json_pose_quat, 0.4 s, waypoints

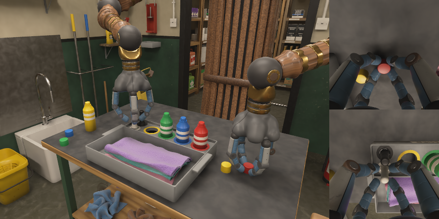R 655 -130 90, 0 0 -100, 71 70 0, 36, tips 0 -28 179, 28 0 179, 0 28 179, -28 0 179. L 620 289 20, 0 0 -100, -70 71 0, 24, tips 0 21 179, 22 0 179, 0 -22 179, -22 0 179. Base. Camera 1231 398 428, -77 -52 -37, -56 83 0
{"right": {"position": [0.655, -0.130, 0.090], "rotation": [0.000, -0.385, -0.923, -0.002], "gripper": 0.036, "thumb": [0.000, -0.028, 0.179], "index": [0.028, 0.000, 0.179], "middle": [0.000, 0.028, 0.179], "ring": [-0.028, 0.000, 0.179]}, "left": {"position": [0.620, 0.289, 0.020], "rotation": [0.001, 0.380, -0.925, 0.001], "gripper": 0.024, "thumb": [0.000, 0.021, 0.179], "index": [0.022, 0.000, 0.179], "middle": [0.000, -0.022, 0.179], "ring": [-0.022, 0.000, 0.179]}, "base": [0.000, 0.000, 0.000]}

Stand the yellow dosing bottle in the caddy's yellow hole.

{"right": {"position": [0.655, -0.130, 0.113], "gripper": 0.066, "thumb": [0.000, -0.044, 0.179], "index": [0.044, 0.000, 0.179], "middle": [0.000, 0.044, 0.179], "ring": [-0.044, 0.000, 0.179]}, "left": {"gripper": 0.009, "thumb": [0.001, 0.013, 0.176], "index": [0.010, 0.001, 0.173], "middle": [-0.001, -0.011, 0.174], "ring": [-0.013, -0.001, 0.175]}}
